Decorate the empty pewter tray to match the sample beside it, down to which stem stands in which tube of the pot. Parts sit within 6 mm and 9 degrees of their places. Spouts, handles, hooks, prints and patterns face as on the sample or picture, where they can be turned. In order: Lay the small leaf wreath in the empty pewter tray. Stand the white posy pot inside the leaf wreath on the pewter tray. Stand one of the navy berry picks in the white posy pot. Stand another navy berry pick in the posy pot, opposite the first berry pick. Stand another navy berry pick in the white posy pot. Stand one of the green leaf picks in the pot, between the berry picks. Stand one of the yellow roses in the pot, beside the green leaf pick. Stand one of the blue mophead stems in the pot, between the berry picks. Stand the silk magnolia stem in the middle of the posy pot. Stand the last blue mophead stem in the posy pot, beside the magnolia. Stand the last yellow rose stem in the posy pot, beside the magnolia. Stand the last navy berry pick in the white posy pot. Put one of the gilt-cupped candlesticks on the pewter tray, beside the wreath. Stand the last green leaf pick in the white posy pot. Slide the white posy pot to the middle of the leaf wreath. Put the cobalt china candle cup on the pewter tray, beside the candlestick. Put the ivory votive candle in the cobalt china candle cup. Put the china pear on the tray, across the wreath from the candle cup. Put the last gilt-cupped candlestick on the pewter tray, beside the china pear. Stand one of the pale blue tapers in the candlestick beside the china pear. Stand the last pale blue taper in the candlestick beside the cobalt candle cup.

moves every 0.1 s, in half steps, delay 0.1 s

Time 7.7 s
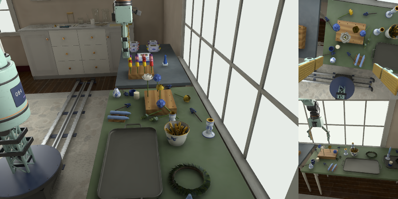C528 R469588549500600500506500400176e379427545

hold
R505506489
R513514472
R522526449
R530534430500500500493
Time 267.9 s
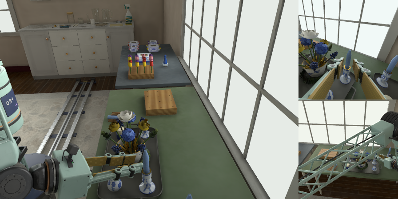C528 R482633388580534550553500415037e377502394

R440462525497500512500
R439456547496500521500
R447454566495502527500
R452454574494504533500
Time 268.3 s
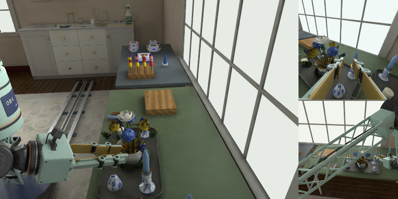C528 R469624396577544546549504413037e371482400

R457458583492504539500
R460460587493504541500
R462464593493504541500
R464468595493506541500
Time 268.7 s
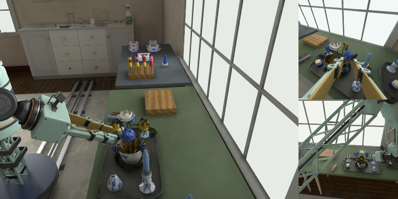C528 R461616413566564538542511410037e369456420

R467476600493506543500
R469484602493508543500
R475498603493508541500
R480508605493508541500
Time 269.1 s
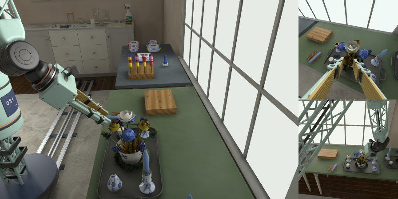C528 R454612434549582530531516406037e370439443

R487518598492508539500
R494526587494508535500
R495532579493508531500
R500536574493508529500
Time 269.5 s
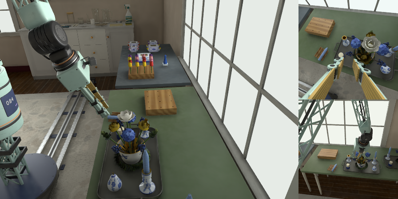C528 R452617452530593523520518404037e377436461

R502538570493508529500
R503540564493510527500
R503540564495510527500
R503536564495508525500
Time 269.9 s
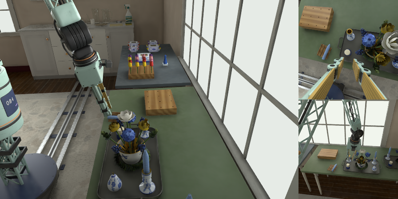C528 R452625466513598517510516402037e388440473

R505540566493510527500
R506544572491510529500
R511544579489512531500
R514546585490512533500
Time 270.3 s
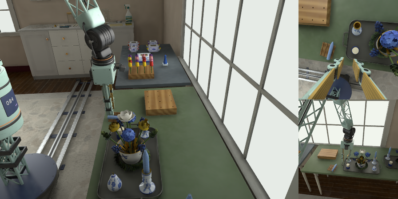C528 R454634481493599511500511401037e401449486

R516548591490514533500
R521548594489512531500
R524546592491510527500
R522544584494508519500
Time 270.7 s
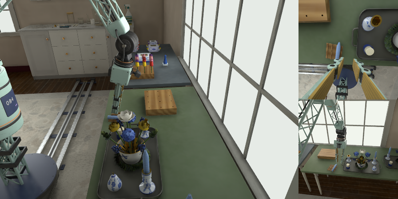C528 R458644500471596504490502400037e417465502

R516542567499506510500
R509540547
R507532527502502500500
R501520512
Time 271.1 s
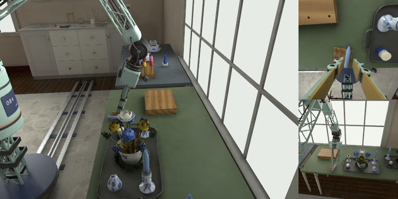C528 R460652511465594503488499401037e423475510

R500508502
hold
hold
hold
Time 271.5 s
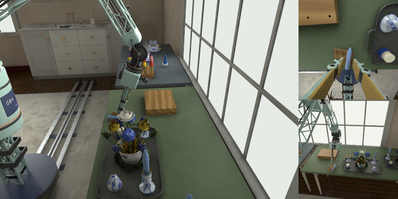C528 R460653511466594504488500401037e424475510

R498512498
R498524498
R496532498502500500500
R496530500
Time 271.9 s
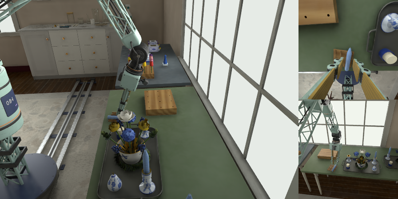C528 R460657511466594505488500401037e425478509

R496528500500500498500
R496522500
R496516500
R498512500
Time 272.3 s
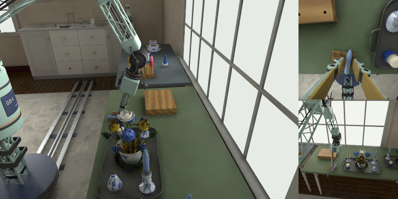C528 R459662511466594505488500401037e427481509

hold
hold
R500498500500500500474
R500500500
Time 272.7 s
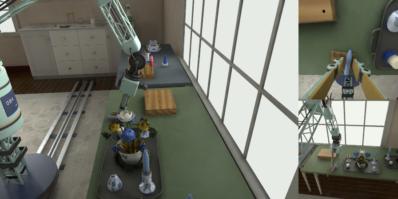C528 R459663511466594505488500401037e427481509

hold
hold
hold
hold
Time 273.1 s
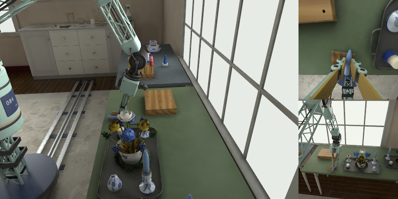C528 R459663511466594505488500401019e427482509

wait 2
R500488500
R502472498500500498500
R509456493493506493500
R517450486487512487500
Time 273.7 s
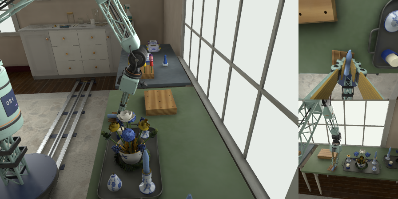C528 R459658510469595504486499401019e424477510

R518454484480516482500
R518464484475518479500
R518472484471518477500
R518472482471520477500
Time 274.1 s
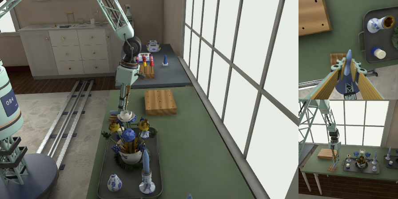C528 R463650507482598492472487405019e418465514

R518474484473520477500
R518474484475518477500
R518474484475518477500
R518474484475518477500
